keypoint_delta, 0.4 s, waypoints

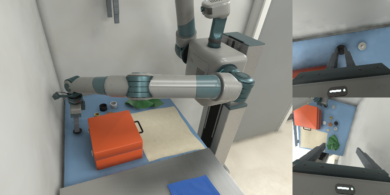R -169 235 1068, 0 100 0, -39 0 92, 128. L -354 717 749, -13 99 -4, -31 0 95, 24. Base. Camera 749, 1 57 82, 100 -2 0

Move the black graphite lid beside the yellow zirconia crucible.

R500500500 L500511500500501501500501501 B500500500
